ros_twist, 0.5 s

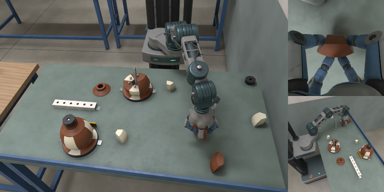R 680 249 920, -2 3 -100, 100 5 -2, 44, tips 0 -44 157, 42 0 157, 0 19 156, -18 0 154. Base. Camera 1253 166 1785, -65 -17 -74, -16 98 -9

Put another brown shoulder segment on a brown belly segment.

twist: {linear: {x: -0.002, y: -0.227, z: 0.086}, angular: {x: 0.00, y: 0.00, z: -0.16}}
gripper: {position: 0.029}
thumb: {thumb_x: 0.000, thumb_y: 0.000, thumb_z: 0.000}
index: {index_x: -0.003, index_y: -0.002, index_z: 0.000}
middle: {middle_x: 0.002, middle_y: 0.001, middle_z: 0.000}
ring: {ring_x: -0.001, ring_y: -0.002, ring_z: 0.001}
cmd_vel: {linear: {x: 0.000, y: 0.000}, angular: {z: 0.000}}
